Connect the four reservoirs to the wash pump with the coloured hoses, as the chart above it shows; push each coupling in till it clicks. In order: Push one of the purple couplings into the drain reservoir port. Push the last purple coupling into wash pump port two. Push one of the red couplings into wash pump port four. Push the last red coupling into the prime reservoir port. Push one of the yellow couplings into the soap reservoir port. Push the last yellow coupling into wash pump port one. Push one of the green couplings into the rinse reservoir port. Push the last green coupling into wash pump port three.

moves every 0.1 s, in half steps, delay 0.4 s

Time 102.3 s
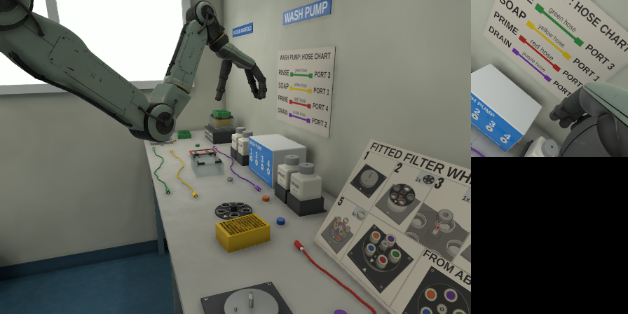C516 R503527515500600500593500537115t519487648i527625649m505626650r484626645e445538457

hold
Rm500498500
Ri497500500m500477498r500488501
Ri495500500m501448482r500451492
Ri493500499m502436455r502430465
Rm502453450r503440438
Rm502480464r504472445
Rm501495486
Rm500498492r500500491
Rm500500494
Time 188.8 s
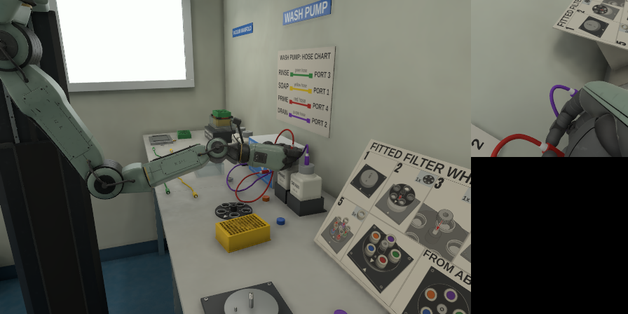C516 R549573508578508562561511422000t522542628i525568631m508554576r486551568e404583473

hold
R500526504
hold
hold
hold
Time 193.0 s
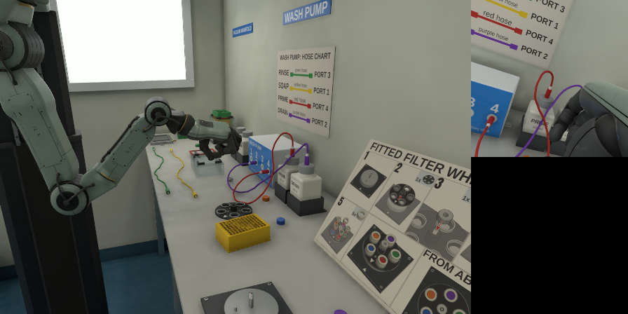C516 R488574495528593525595469509011t522535629i523578631m508553589r486549580e382590464

hold
R500500500
hold
hold
R501500502
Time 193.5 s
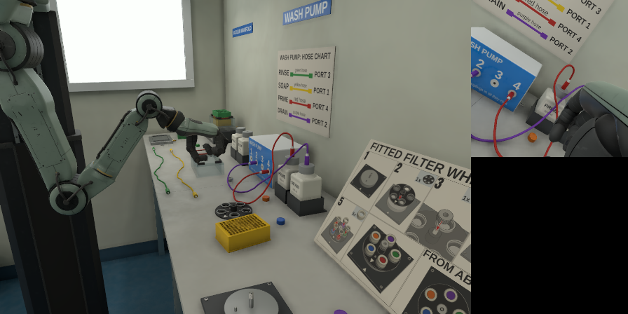C516 R481576495524596513594474521011t522535629i523578631m508553589r486549580e381590464

R501500502 B497500498
B489500494
B480500489
B472500485
B464501482
B456501478
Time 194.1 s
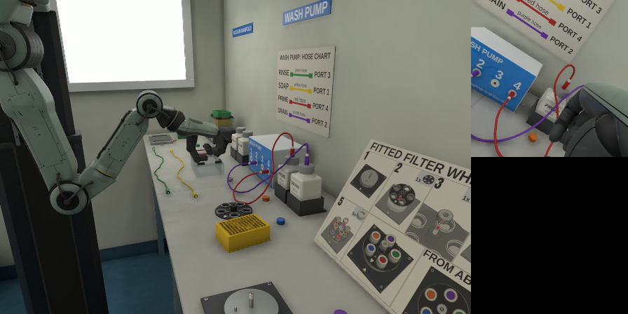C516 R480576495523596513594474520011t522535629i523578631m508553589r486549580e380590466

R500500500 B450501476
B446501473
B443502471
B440502470
B439502471
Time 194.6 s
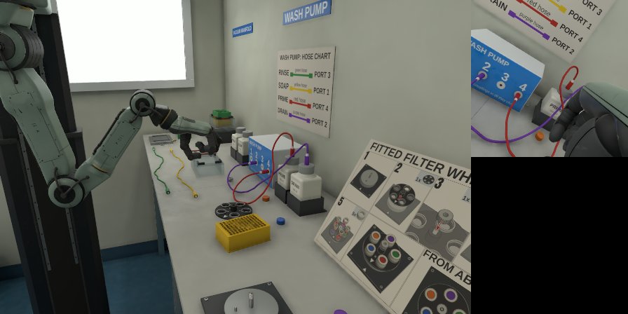C516 R473576503524596512596474514011t522535629i523578631m508553589r486549580e370590483

R500500500 B440502471
B442502472
B445501474
B449501476
B455501477
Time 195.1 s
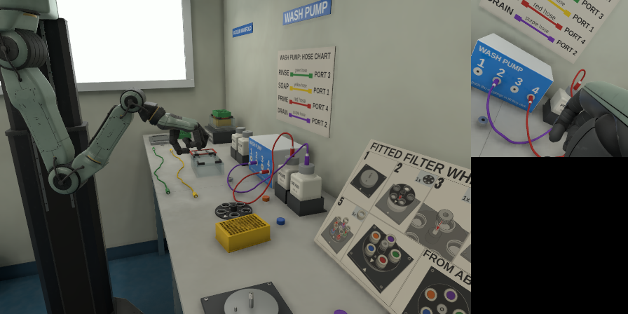C516 R463576517525596509597474504011t522535629i523578631m508553589r486549580e360590505

B462501480
B469501485
R501500497 B477500490
B487500495
hold
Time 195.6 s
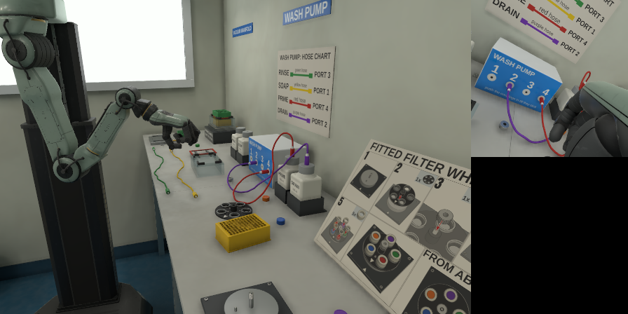C516 R454576533526596506596474494011t522535629i523578631m508553589r486549580e350590530

B500500505
B500500516
B500500528
R500500507 B500500538
B500500546
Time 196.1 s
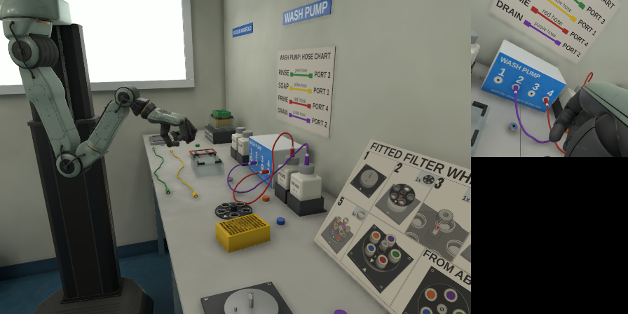C516 R451576539526596505596474491011t522535629i523578631m508553589r486549580e347590540

B500500553
R502500499500498500500 B500500558
B500500561
B500500562
R498500501 B500500561
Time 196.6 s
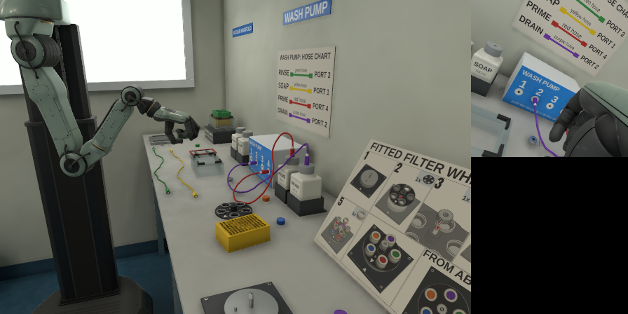C516 R453576557525596509597474504011t522535629i523578631m508553589r486549580e350590544

B500500557
B500500551
B500500543
B500500535
B500500525
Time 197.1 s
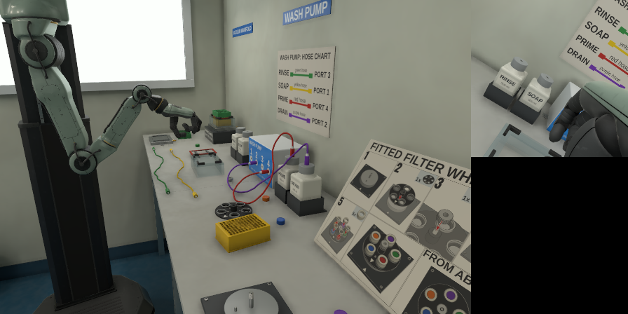C516 R451576587522596515593474527011t522535629i523578631m508553589r486549580e354590550

R501500497 B500500514
hold
R501500497
hold
hold
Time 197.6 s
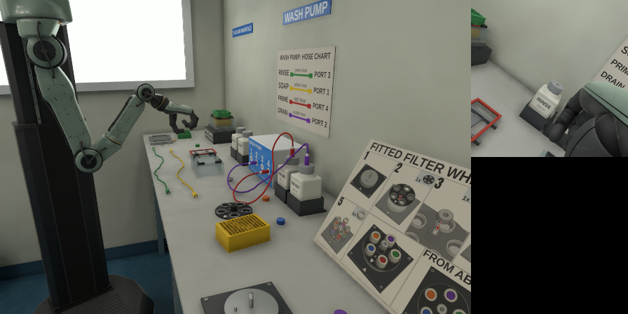C516 R446576604520596518588474540011t522535629i523578631m508553589r486549580e355590554

hold
R507502488498500501500
R513504472
R524506452497502502500
R534510431492504503500
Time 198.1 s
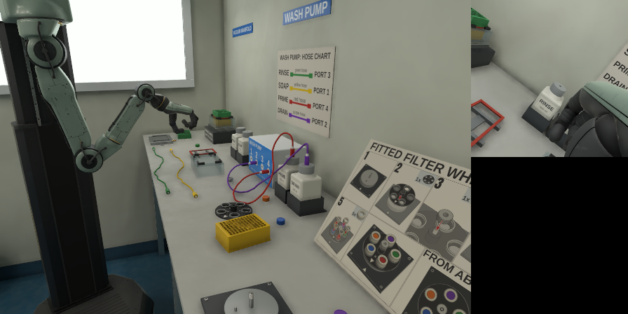C516 R446576604520596518588474540011t522535629i523578631m508553589r486549580e355590554

R541512412491504504500
R542514399491506504500
R537514395489506505500
R532514394488504503500
R523516392488504503500
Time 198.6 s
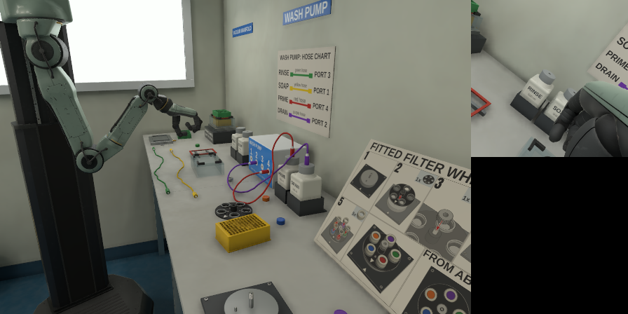C516 R452578591519597513589478539011t522535629i523578631m508553589r486549580e357590552

R518514388488506503500
R514514389489506505500
R510514389489506505500
R504518388488506503500
R502520389488506503500
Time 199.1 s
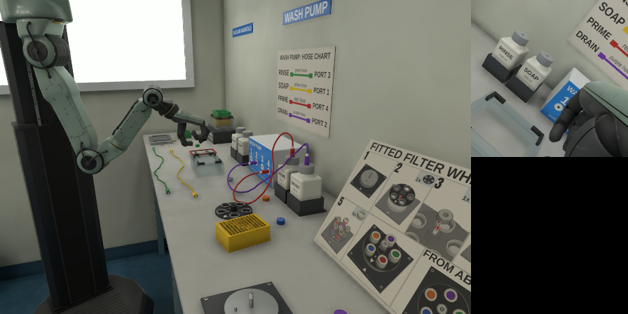C516 R461582561515599503591485537011t522535629i523578631m508553589r486549580e363589546

R503528391489504505500
R507534396489504505500
R508540409491504504500
R509540425492504503500
R508530450494502502500
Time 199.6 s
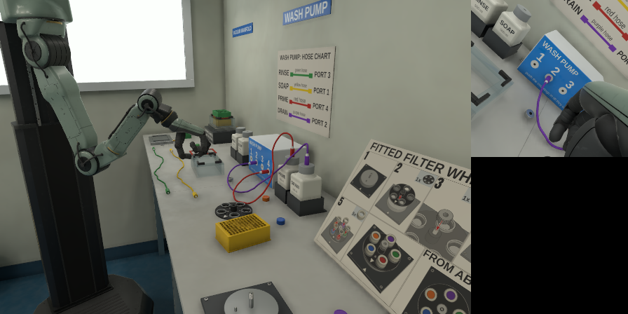C516 R463588526511599492594492534011t522535629i523578631m508553589r486549580e367587536

R507520470
R503510486497502499500
hold
hold
hold
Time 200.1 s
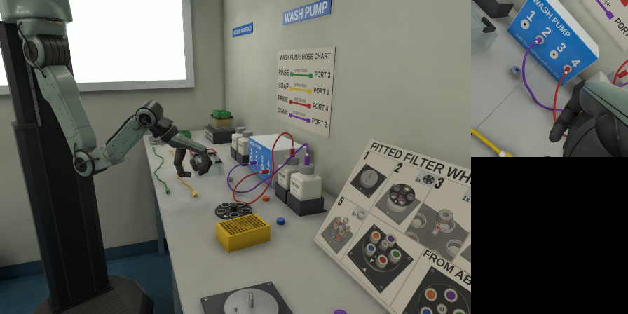C516 R464597509508599487595497532011t522535629i523578631m508553589r486549580e367587532

hold
R501500502
hold
hold
hold
R499504503
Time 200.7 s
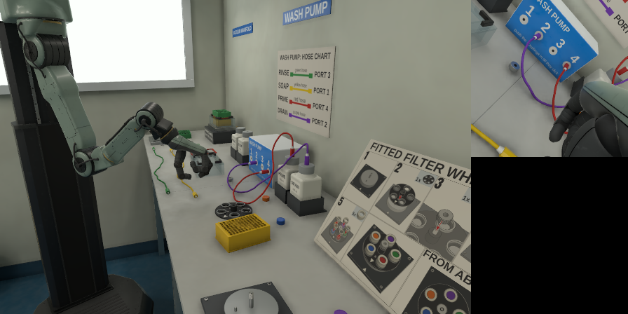C516 R465597508508599486595497532011t522535629i523578631m508553589r486549580e367587532

R497512507
R494526513
R495536518
R493544519
R495550518499500498500
R494548513
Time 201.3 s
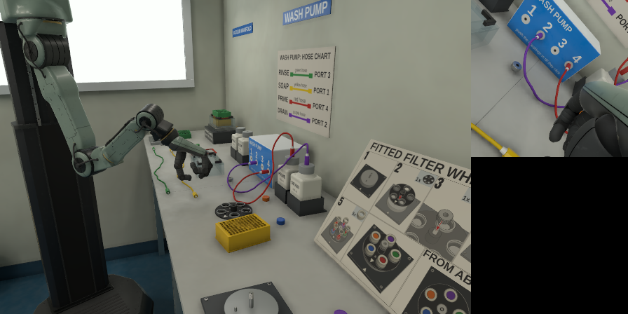C516 R464600509508599486595497531011t522535629i523578631m508553589r486549580e365588533

R495542508
R498532504
R499522503
R500514500
R500508500
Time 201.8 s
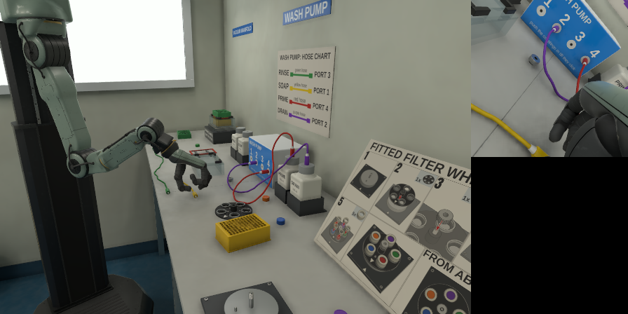C516 R463613513508599486595496531011t522535629i523578631m508553589r486549580e358590537

R500504500
R499504498
Rt500501500i500499500
R500504500t500504500i501495500
R499504498
hold
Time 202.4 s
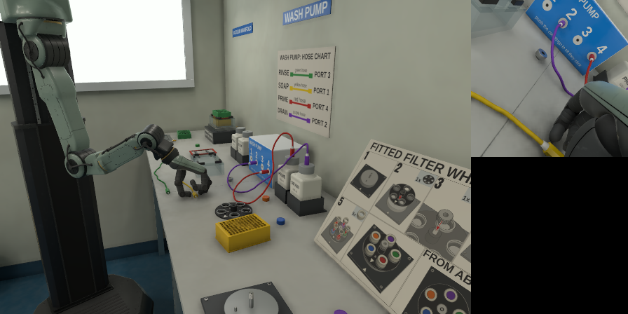C516 R463616514509599486595496532011t522535628i523578630m508553589r486549580e356590538

Ri500496501
Rt500501501i500496501
Ri500496501
Rt500503500i500499500
Rt500502498i500497498m500500499r500500499
Rt501507496i501493496m500500496r500500496
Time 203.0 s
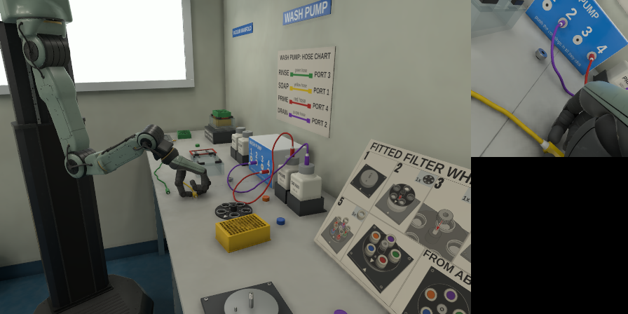C516 R463616513509599486595496532004t522539628i524572630m508553589r486549580e356590538

R500504500t501510495i502490495
Rt501509496m500500496r500500496
Rt501510496i501490496m500500496r500500497
Ri502490496m500500496r500500497
Rm500500496r500501497
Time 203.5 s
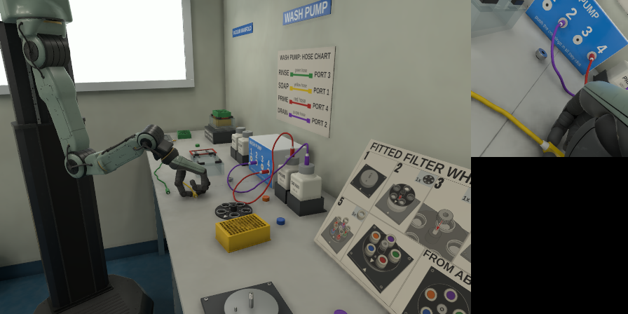C516 R463616513509599486595496531001t522541628i525569629m508553588r486549578e356590538

R500500500m500500496r500501497
R499490503
R500474504502502499500t502510496m500500497r500501497
R503446505506504498500t501506497i500494497m500501497r500501497
R504424507511506498500t501503499i500497499
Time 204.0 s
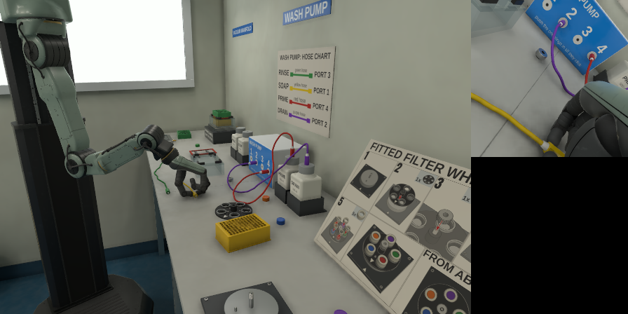C516 R463616513509599486595496531000t522541627i525568629m508553581r487549573e356590538

R506408510517508496500t501504499i500496499r500501498
R509400513523512495500t502506498i501495498
R512398518527516494500t501507497i501493496
R515400526533518493500t502508497i502492496
R519406533535520492500t502509496i502491495
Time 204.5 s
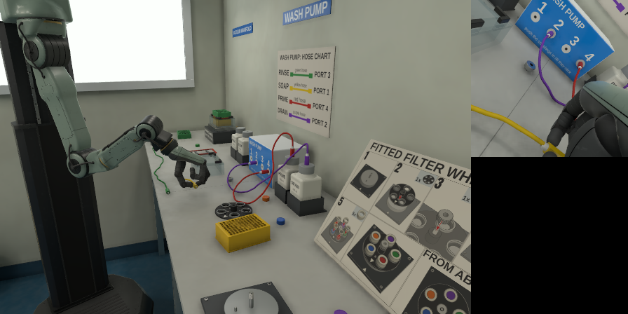C516 R464603515510599491596493528001t522541628i525569630m508554576r486551568e361589535

R522412541538522492500t502511496i502490495
R527422554540520491500
R531434563538520490500i502489495
R535444573536522489500t502511495
R536454579537522491500
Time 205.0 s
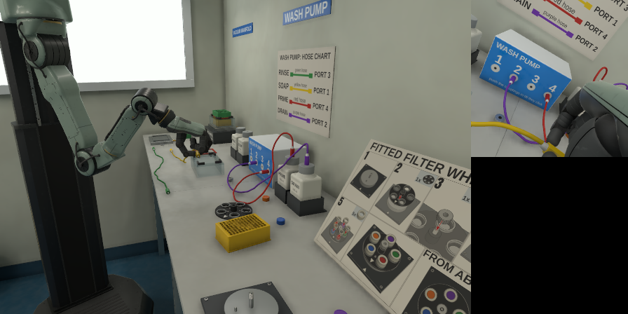C516 R468576523518597517598480507001t522541628i525568630m508554576r486551567e371585531

R539462582538520490500
R540470584537520488500
R536476579534520490500
R531482570528516492500
R522488552520512494500
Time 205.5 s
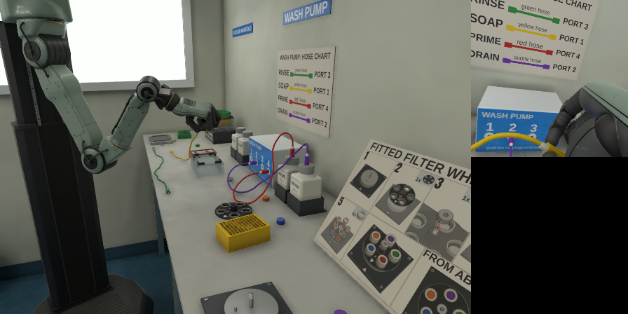C516 R478559544533583545594474479000t522541628i526568630m508554576r486551567e374585536

R513492532514508496500
R507496515t502509496i500491495
Rt502506498i499494497m500500499r500501500
R500500500502500499500t502505499i500495498
hold
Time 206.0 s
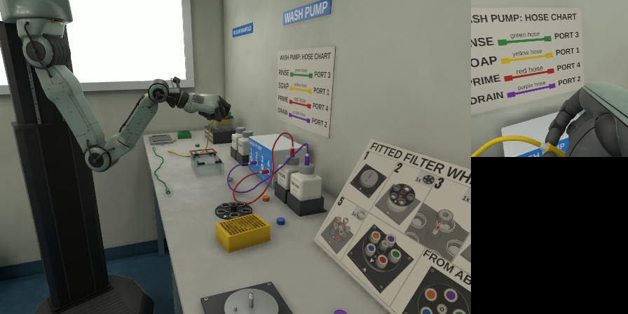C516 R487553563545567559588476459000t522541628i526568631m508554576r486551567e373586543

Ri501495497
R499500498
hold
R499500498
R500500496
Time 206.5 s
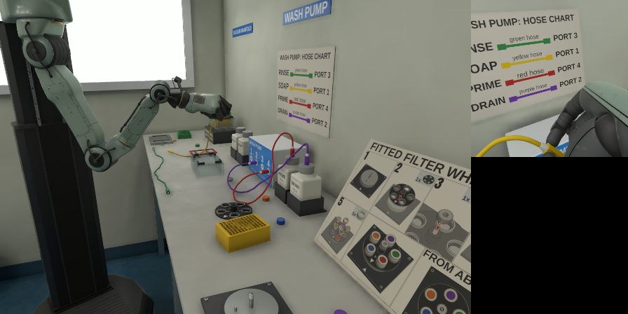C516 R488552564547565560587476458001t522540629i525568631m508554575r486552567e373586544

R500500496
hold
hold
hold
hold
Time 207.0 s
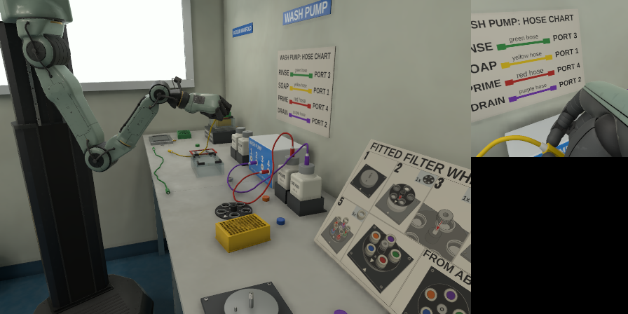C516 R487553564547565560587476458002t522540629i524568630m508554575r486552567e372586543

hold
hold
hold
hold
hold
R498500501
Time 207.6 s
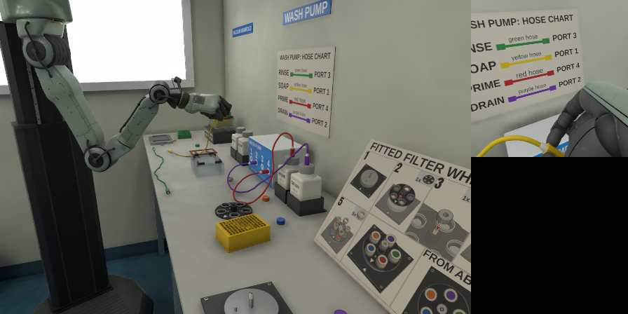C516 R487553563547565560587476458002t522540629i524568630m508554575r486552567e372586543

R499500503
R505498511503502498500
R511494521508506497500
R520490539517510496500
R531486559525514494500
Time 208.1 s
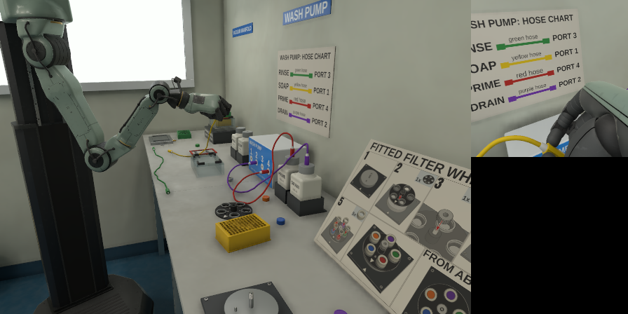C516 R487553564547565560587476458002t522540629i525568630m508554575r486552567e372586543

R537484576531518492500t502507497
R541484586534522490500t502508496i501494497
R543486589537522488500t502509495i501493496
R543490589538522490500t502511495i501492496
R541502583537520491500i502491496
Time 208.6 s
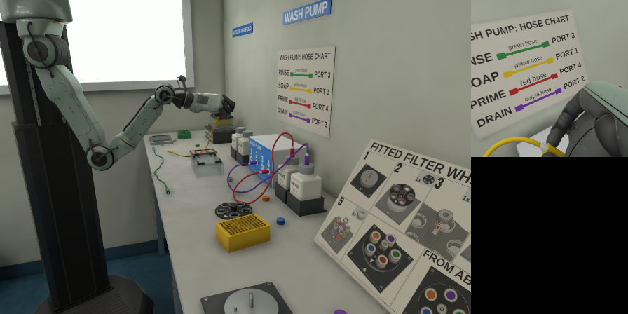C516 R495549577556552565581481445002t522540629i525568630m508554575r486552567e373586549

R540514577532518491500t502512494i502490495
R538532566530516490500
R535550554526514493500
R532564542520512494500
R526570529514508496500
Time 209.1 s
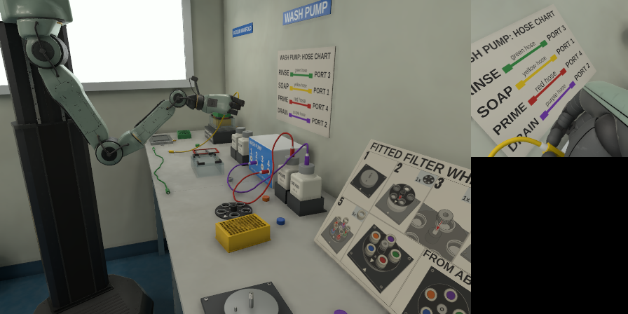C516 R507547600572524565568496427001t522541629i525568630m508554575r486552567e375584560

R521564518509504496500
R514548507
R507528503503502501500
hold
Rt503510495i502491495
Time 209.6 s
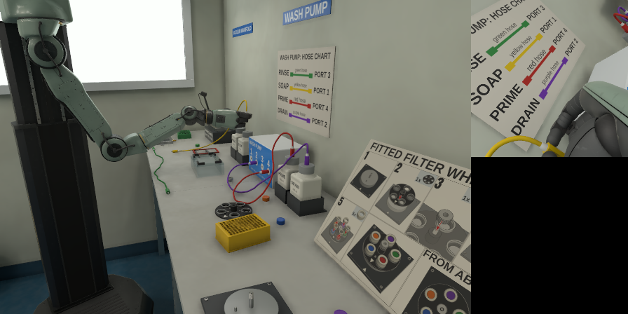C516 R515561610578510562561505421000t522541628i525568630m508554575r486552567e376583564

R501500497t502506497i501494497
Rt502505498i500496498
hold
hold
Ri501495498
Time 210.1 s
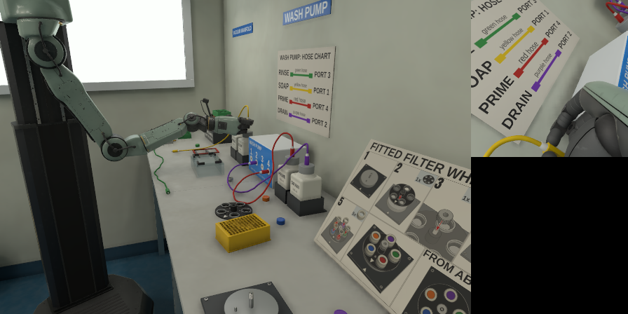C516 R517567611579508561561507421001t523541628i525568630m508554575r486552567e376582565

hold
hold
hold
hold
hold
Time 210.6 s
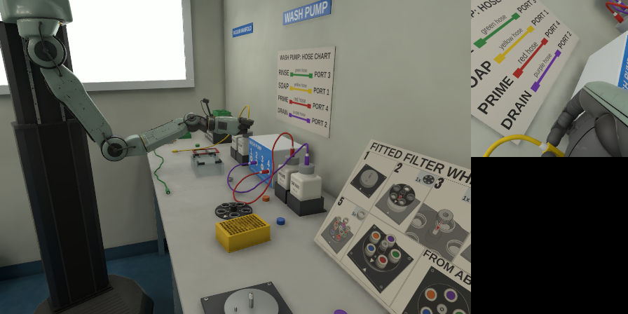C516 R517567610579508561561507421001t523541628i524569630m508554575r486552567e376582565

hold
R498500501
hold
hold
R500498500
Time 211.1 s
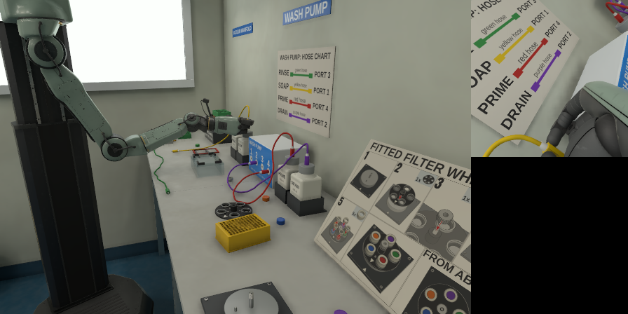C516 R517567610579508561561507421001t523541628i525569631m508554575r486552567e376582565

hold
R499504498
R499512498501500502500
R499516498
R499518498
R499518498501500502500
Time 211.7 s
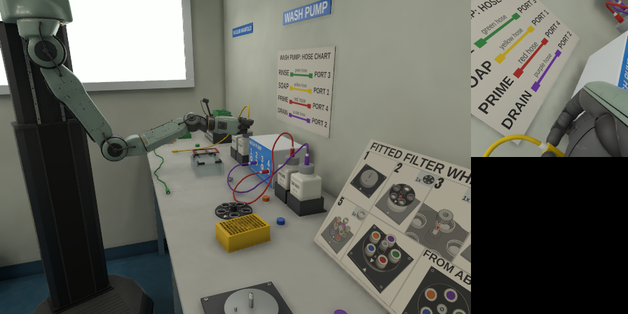C516 R517567611579508561561507421001t523541628i525569631m508554575r486552567e376582565

R500514500
R500510500
R500510500
R499510498
R499510498i501494497
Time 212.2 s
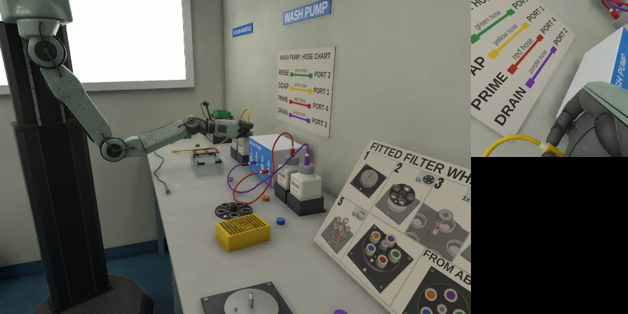C516 R516571610579509561561508421001t523541628i525569631m508554575r486552567e376583564

Rt500507497i501492496m500500501
Rt500508497
Rt500510496i502491495
Rt501511496i502490495
Rt501511495i502489494
